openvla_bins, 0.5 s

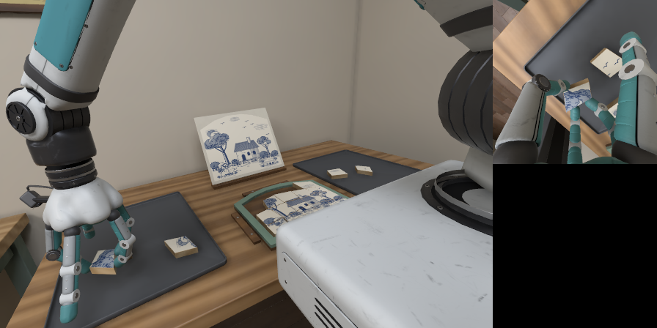R -248 166 400, 8 94 34, 89 -22 40, 37, tips 0 -27 146, 99 -32 140, 15 22 146, -15 22 146, -101 -32 140. Base. Camera 341, -9 -94 -34

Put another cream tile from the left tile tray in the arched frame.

168 114 158 122 60 103 36 128 128 128 126 129 130 128 128 128 128 128 128 128 128 128 128 128 128
